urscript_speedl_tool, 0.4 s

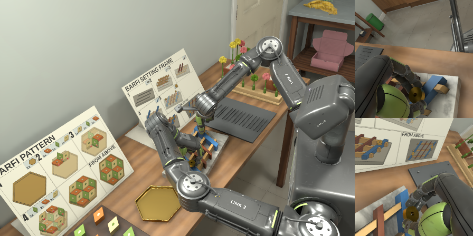R 43 860 1088, -1 100 1, 0 -1 100, 18, tips 15 30 124, 24 62 126, 6 64 125, -10 43 56, -22 42 51. L -6 861 893, 1 100 -1, -98 1 -22, 19, tips 17 -30 124, 24 -64 126, 6 -65 125, -10 -43 56, -22 -42 51. Base. Camera 932, -4 59 81, 100 7 0

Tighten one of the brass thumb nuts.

speedl(in_tool([-0.001, -0.001, -0.001, -0.01, -0.02, 0.28]), a=5) # right
rq_move(246) # right
set_thumb([-0.004, -0.001, 0.000]) # right
set_index([0.002, -0.003, -0.001]) # right
set_middle([0.000, 0.000, 0.000]) # right
set_ring([0.000, 0.000, 0.000]) # right
set_little([0.000, 0.000, 0.000]) # right
speedl(in_tool([-0.002, -0.001, 0.000, 0.01, -0.01, 0.29]), a=5) # left
rq_move(244) # left
set_thumb([-0.004, 0.001, 0.000]) # left
set_index([0.000, 0.000, 0.000]) # left
set_middle([0.000, 0.000, 0.000]) # left
set_ring([0.000, 0.000, 0.000]) # left
set_little([0.000, 0.000, 0.000]) # left
set_base([0.000, 0.000, 0.000])
